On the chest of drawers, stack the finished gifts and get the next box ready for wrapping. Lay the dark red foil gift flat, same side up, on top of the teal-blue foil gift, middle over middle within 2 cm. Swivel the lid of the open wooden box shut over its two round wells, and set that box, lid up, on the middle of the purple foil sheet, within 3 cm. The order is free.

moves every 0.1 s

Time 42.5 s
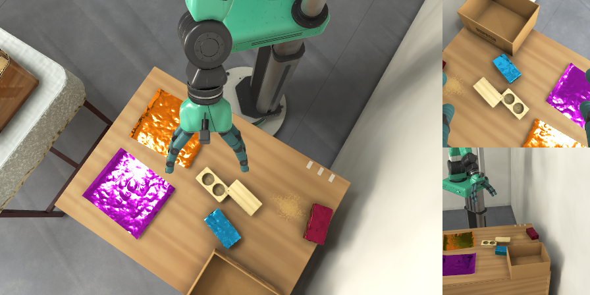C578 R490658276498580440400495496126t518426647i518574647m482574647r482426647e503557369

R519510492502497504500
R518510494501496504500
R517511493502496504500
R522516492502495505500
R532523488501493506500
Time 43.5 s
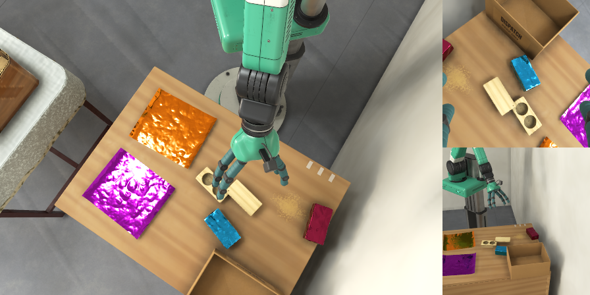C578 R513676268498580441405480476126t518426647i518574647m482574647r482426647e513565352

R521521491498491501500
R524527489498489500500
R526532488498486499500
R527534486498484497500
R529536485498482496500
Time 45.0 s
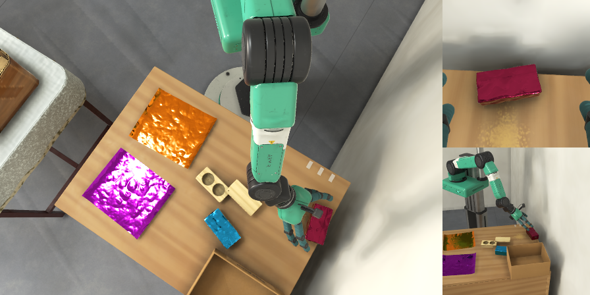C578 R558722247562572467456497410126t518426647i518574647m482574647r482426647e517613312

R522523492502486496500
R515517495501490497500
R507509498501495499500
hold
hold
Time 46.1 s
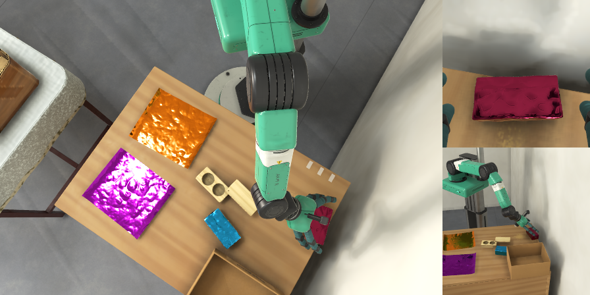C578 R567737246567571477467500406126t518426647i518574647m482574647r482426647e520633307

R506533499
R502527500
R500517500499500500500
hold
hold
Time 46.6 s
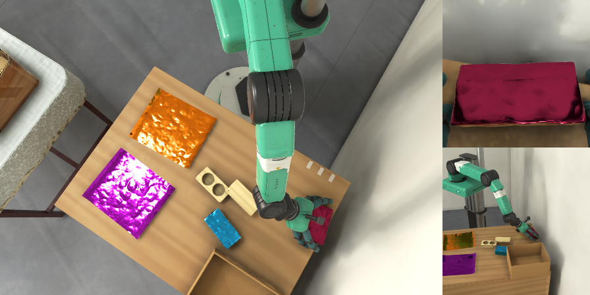C578 R568748245567570476467500406126t518426647i518574647m482574647r482426647e521644306

R500500500
hold
Rt500508500i500492500m500492500r500508500
Rt500512500i500488500m500488500r500512500
Rt500511500i500489500m500489500r500512500
Rt500509500i500491500m500490500r500511500
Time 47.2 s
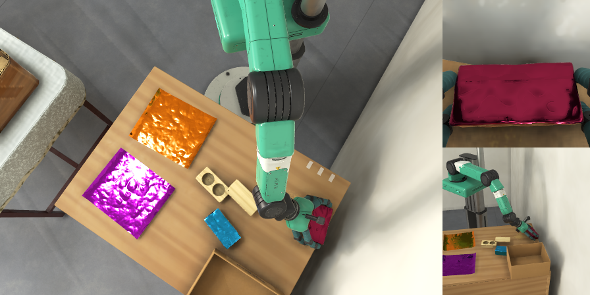C578 R568748245567570476467500406109t518437647i518563647m482563647r482436646e521644306

Rt500506500i500496500m500496500r500505500
Rt500494500i500501500m500500499r500506500
Rt500499501i500492501m500493501r500508501
Rt500506502i500483502m500483502r500516502
Rt500515503i500475502m500475503r500524503
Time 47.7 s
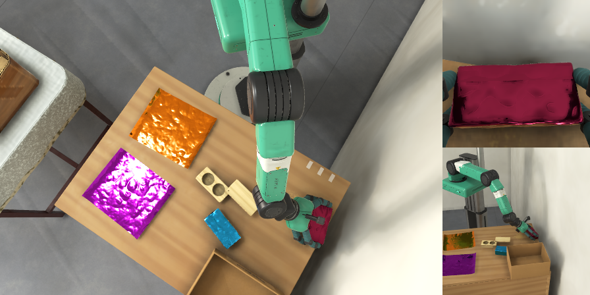C578 R568748245567570476467500406107t518437648i518560647m482561646r482438646e521644306

Rr500525502
R500497500
R497484500500503500500
R492473500500508499500r500525502
R482472500500517499500m500479501
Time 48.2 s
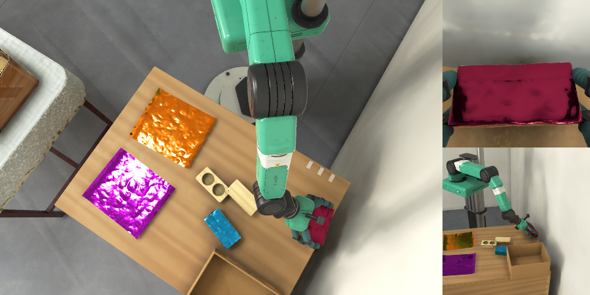C578 R566741245565570471460500408106t518438648i518559647m482560647r482438646e521637306

R474482501500523500500
R470490500500527501500
R469493500501528500500
R469494501501528500500
R469494500500528500500
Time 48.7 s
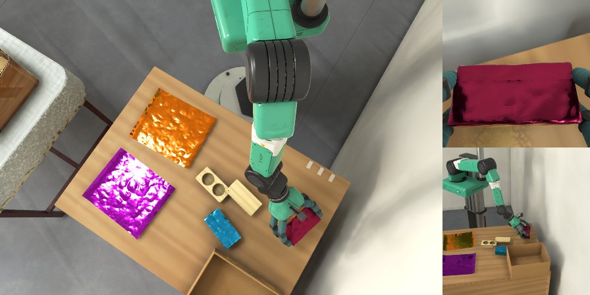C578 R550736244545570445423501437106t518438648i518559647m482560647r482438646e519623309

R470495500500528501500
R471495499500528501500
R471494499500528500500
R471494499500528500500
R471494498500528500500
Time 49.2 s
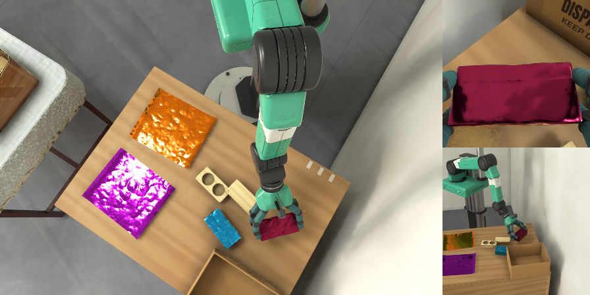C578 R534733244514571431402501481106t518438648i518559647m482560647r482438646e522618311

R472493497499528501500
R472494498499528501500
R471494498500528501500
R471494497500528500500
R471493497499528500500
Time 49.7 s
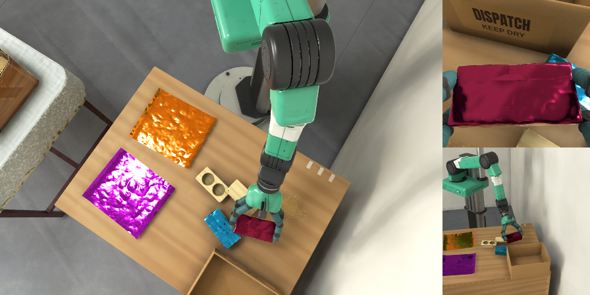C578 R518730243480571432404500529106t518438648i518559647m482560647r482438646e526615312

R472493497499528500500
R474494497500526501500
R479496497500521501500
R485497497500516500500
R492498499
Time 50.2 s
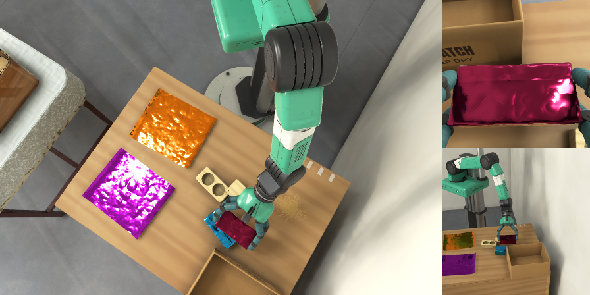C578 R506728242457571444421500561106t518438648i518559647m482560647r482438646e527617312

hold
hold
hold
R490507499
R481514499
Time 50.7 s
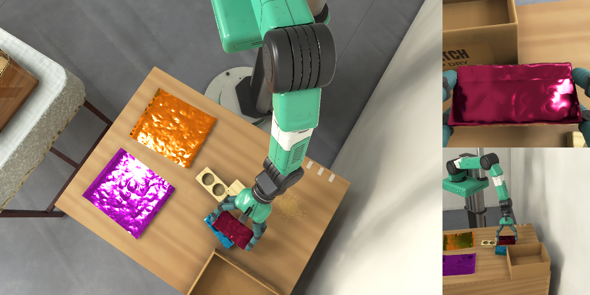C578 R505729242456570444421500561106t518437648i518559647m482559647r482438646e526618311

R478520499500501500500
R483520499
R491519500
R495515500
R499508500
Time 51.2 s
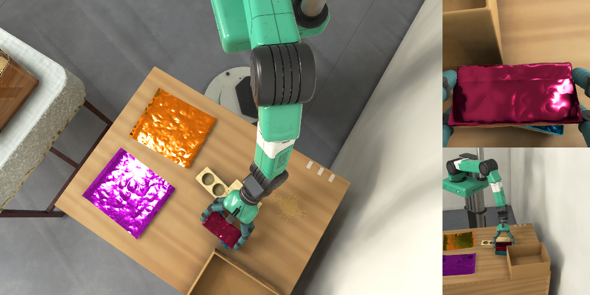C578 R497739241456570444422500562106t518437648i518559647m482559647r482438646e521626308

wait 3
R500501500t500509501i500484501m500485501r500519502
Rt500503500i500495501m500495501r500506501
Rt500499500i500501500m500501500r500499500
Rt500497500i500503500m500503500r500497500
Rt500495500i500505500m500505500r500495500
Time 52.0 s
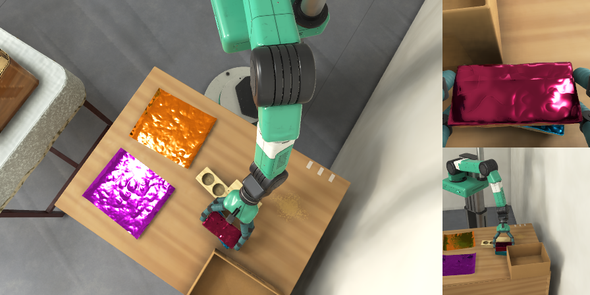C578 R497739241456570444422500562111t519435648i518562647m482562647r482435646e521626308

R500498500t500494499i500507500m500507500r500494500
R500484502500498500500t500497499r500496500
R500470505500496500500
R499468512499490498500r500501501
R499476520499485497500
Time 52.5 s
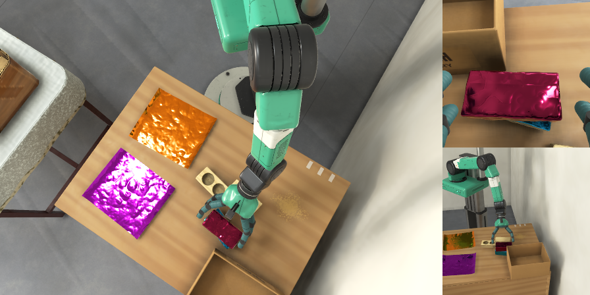C578 R497729245463571440416501554121t519431647i518568647m482569647r482431646e519616311

R498486526500481497500
R499493527500480496500
R499496527501480496500
R499496526501480496500
R499496525501480496500
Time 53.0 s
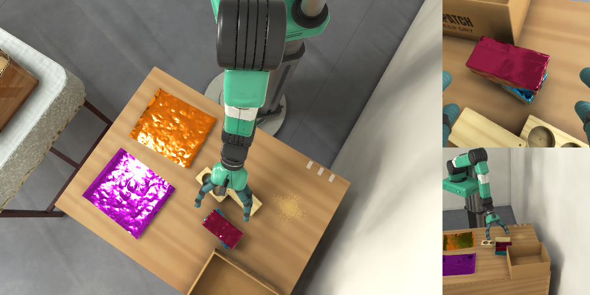C578 R497725258489573432403507523121t519431647i518568647m482569647r482432647e507606315

R500496526501480496500
R500496526501479496500
R499496524501480497500
R499497520502483497500
R499498515501487498500
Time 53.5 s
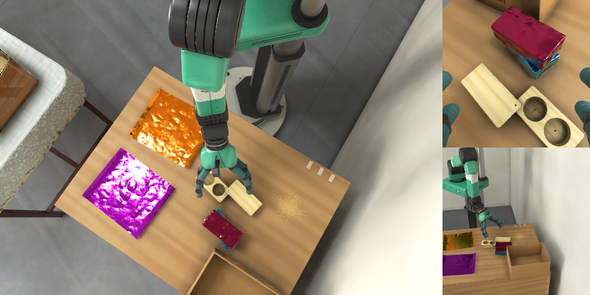C578 R498723270515574435401512491121t519431647i518568647m482569647r482432647e492602319

R500499508501493499500
R500500503
hold
hold
R511511496
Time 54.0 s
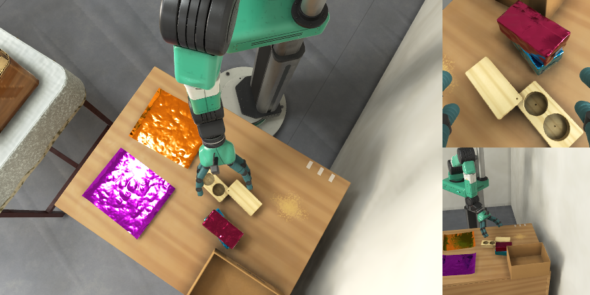C578 R498723271518574436402512488121t519431647i518568647m482569647r482432647e489601320

R523522493
R530530491
R528532492
R519531495
R510529498
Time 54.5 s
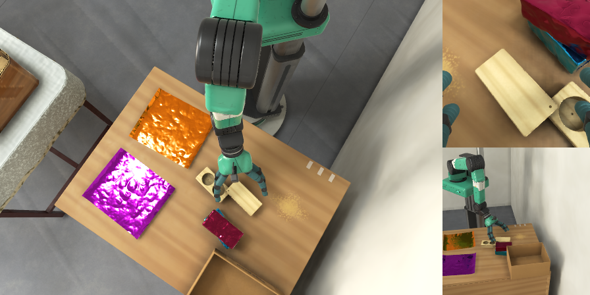C578 R510738268518575436402512488121t519431647i518568647m482569647r482432647e499615312

R503525499
R501520501
R502512503
R505504507
R509503513
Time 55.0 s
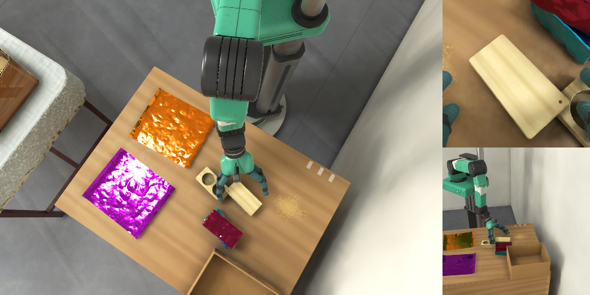C578 R512745269517574435401511487121t519431647i518568647m482571646r482432647e501623309

R512502518
R515502521m500497501
R516502522m500496501
R516502523m500495501
R515502522
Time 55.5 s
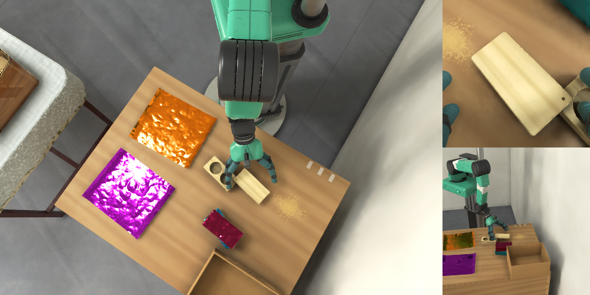C578 R519745280517574435401511487121t519431647i518568647m482571646r482432647e507623309

R513502518m500494502
R509501513
R505497507m500494502
R502491503m500494502
R500481500
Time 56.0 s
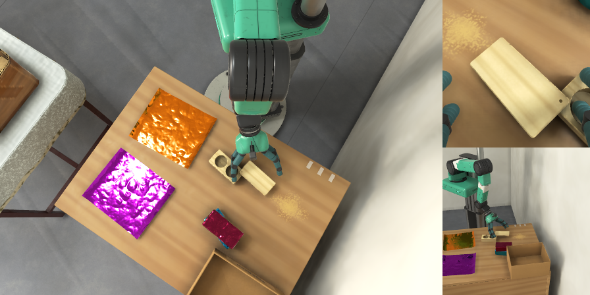C578 R522743284517575436401512487121t519431647i518568647m482566647r482432647e511623309

R498472501500501499500m500501500
R492465502500506500500m500503499
R486463504500510500500
R483467505500513500500
R481472505500514500500
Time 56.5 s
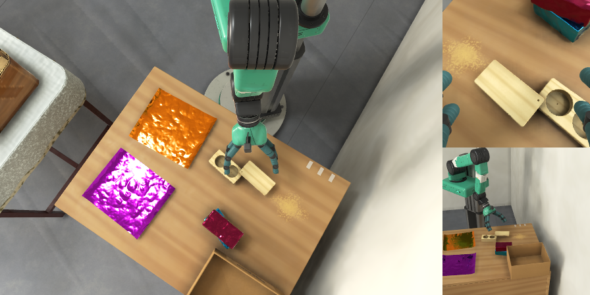C578 R516726285508574434401512502121t519431647i518568647m482568647r482432647e511606315

R484479504500512500500
R489486503500509500500
R494493502
hold
hold
hold
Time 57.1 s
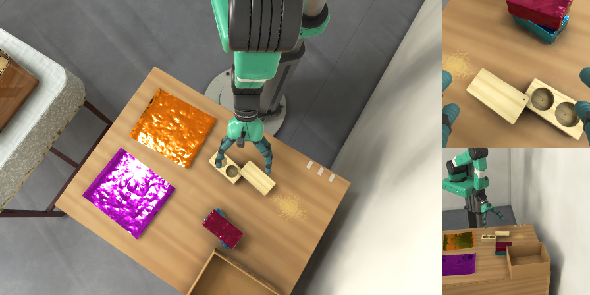C578 R512721287501574433401512512121t519431647i518568647m482568647r482432647e511599319

R499515500
R498530501500498500500
R497540501
R497539501500498500500
R499535501500498500500
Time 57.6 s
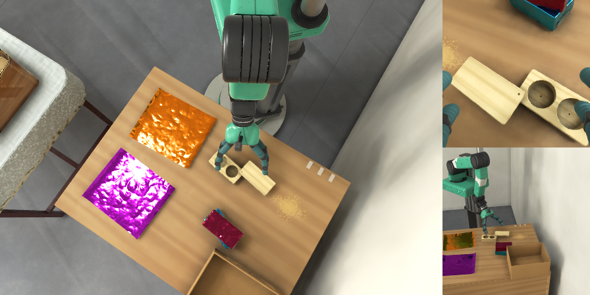C578 R511732287502575433401512510121t519431647i518568647m482568647r482432647e508614311

R499529501
R499523501
R500519501
R500511500
hold
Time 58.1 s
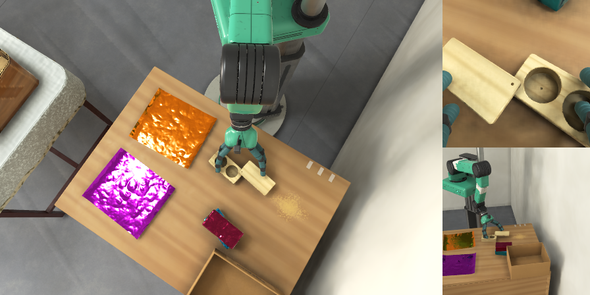C578 R511744287503574433401512509121t519431647i518568647m482568646r482432647e508625308

R500504500500500499500
R500504500
hold
R499504498500503498500m500501501
R499503495500508498500
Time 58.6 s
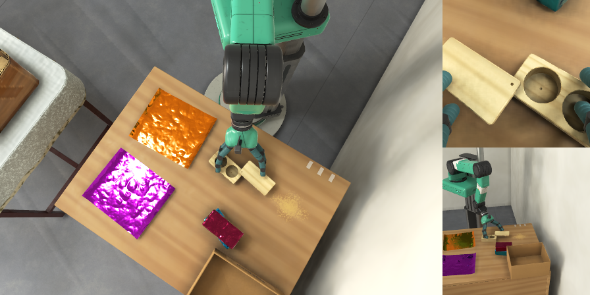C578 R510745287501574433401510510121t519431647i518568647m482568646r482432647e509626308

R498503492500513498500
R497504490500517498500
R496504490500519498500
R496504490499519498500r500501500
R495504491499519498500m500501499
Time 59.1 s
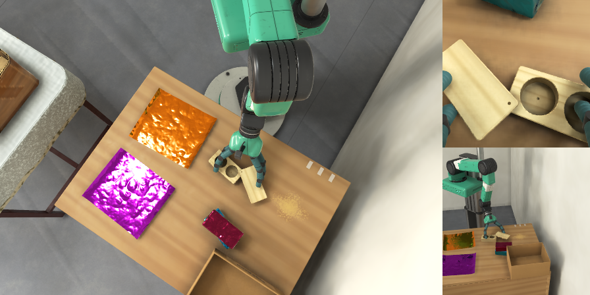C578 R509745282482574435408510537121t519431647i518568647m482569647r482430646e521624309

R494503491499519498500r500502500
R493503492500520497500
R493503492499520497500
R493503493499520498500m500501500
R493504494499520499500
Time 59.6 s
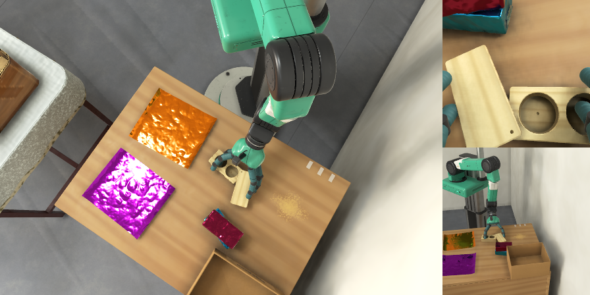C578 R505745278463574444424511564121t519431647i518568647m482569646r482432646e529623310

R492504494499520499500
R492503495499520498500
R491503496499520498500
R491503496499520498500
R492504497499519498500m500502500r500500501
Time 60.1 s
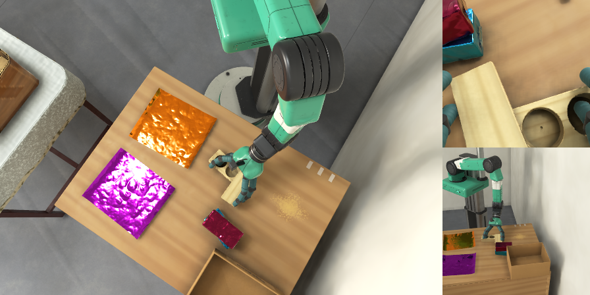C578 R500745275446574459449511586121t519431647i518568647m482568647r482432646e532623311

R492504497499517498500
R495497499499513499500
R498485500r500501500
R505475493498501499500
R514473482499496499500m500499500
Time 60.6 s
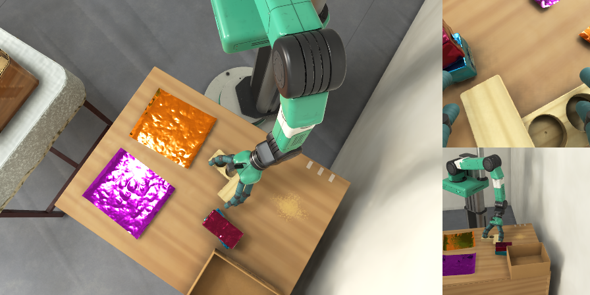C578 R498740274441574468465512593121t519431647i518568647m482570647r482432647e531620312

R523482472499493499500m500499500
R528491466500491500500r500499500
R524502471500492500500
R515511481500495500500
R506513492
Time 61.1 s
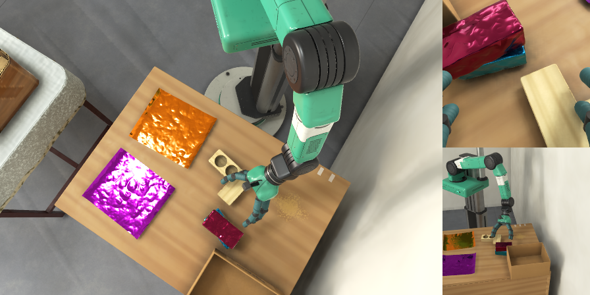C578 R509736261445574462454512588121t519431647i518568647m482568647r482431647e536620313

R499508501
R494504510
R491504518499500499500
R493503522m500498501
R497503524
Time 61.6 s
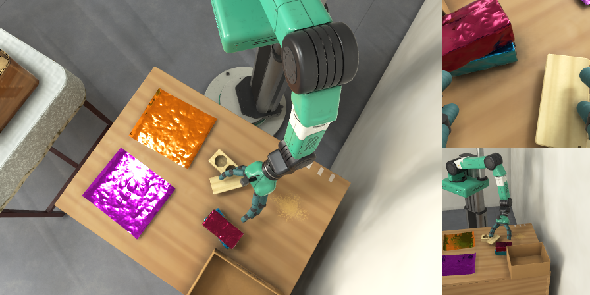C578 R507738266446575462453511588121t519431647i518568647m482570646r482431647e535619313

R501503522
R504503518m500498501
R504504513
R504504509
R503504506
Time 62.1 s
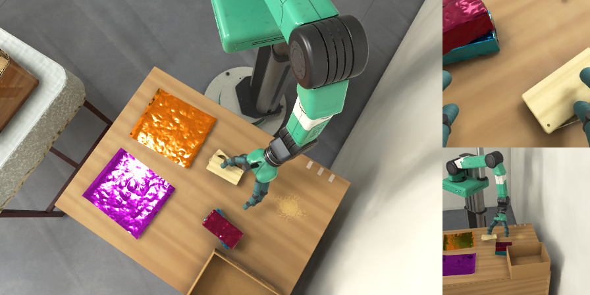C578 R509738274445574462453511588121t519431647i518568647m482567647r482431647e538617314

R502504504
R501501503
R500496503m500501500
R497490505499498499500
R494485509501494500500
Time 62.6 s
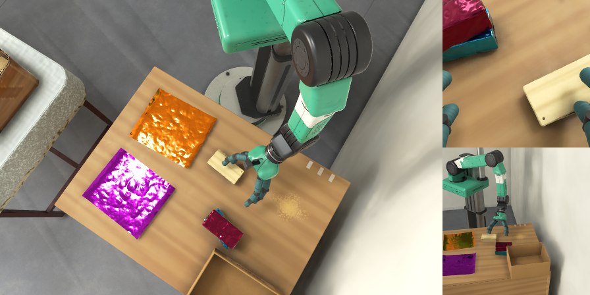C578 R510736276446575461452511587121t519431647i518568647m482568647r482431647e539615315

R489487515503489501500
R486494520505486501500
R485499522506485501500
R485502522506485501500
R487502519505487501500
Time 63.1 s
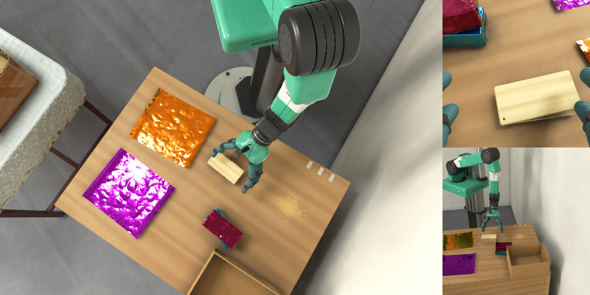C578 R503733285455577456433504574121t519431647i518568647m482568647r482431647e531609316

R490502515504490501500
R494501509503494501500
hold
R499500501500499500500
hold
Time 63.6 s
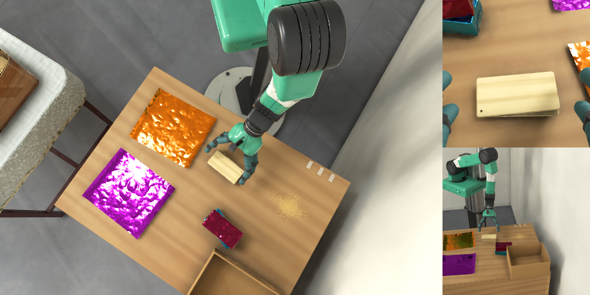C578 R501734289458579454426500567121t519431647i518568647m482568647r482431647e527609315

hold
R505501489497503499500
R510502478495506498500
R514503468493509498500
R515505466492510497500
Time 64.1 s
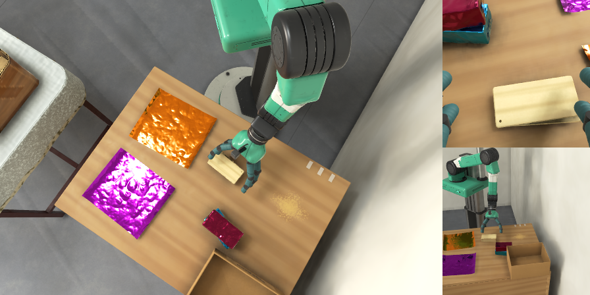C578 R504734282457577453431506572121t519431647i518568647m482568647r482431647e530611315

R512510474493507498500
R507514486496504499500
R503511496
R502504501
R501504504
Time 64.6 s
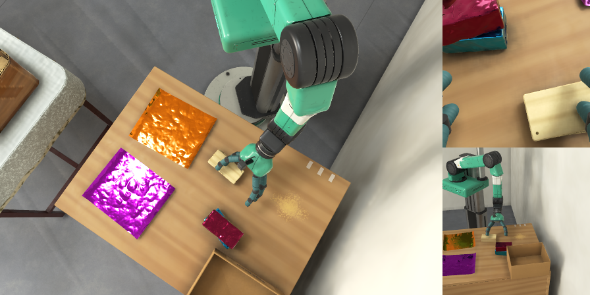C578 R508738275454574451437511577121t519431647i518568647m482570646r482431647e534616313

R501503504
R501503504m500497501
R502502504
R502499504
R500494504
